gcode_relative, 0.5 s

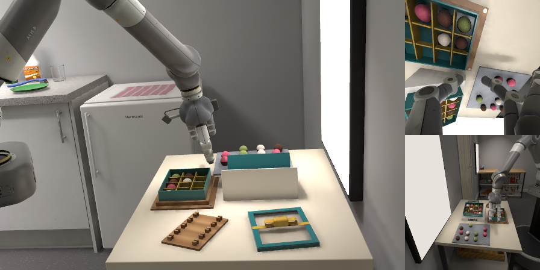R 656 66 91, 20 1 -98, 32 94 7, 40, tips 0 -33 176, 30 124 157, 0 30 178, -30 124 157. Base. Camera 167 -1112 515, 36 89 -28, 91 -40 -9

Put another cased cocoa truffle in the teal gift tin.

G91 G1 X111.6 Y15.2 Z-0.2 A-1.6 B-4.2 C14.3 S40.2
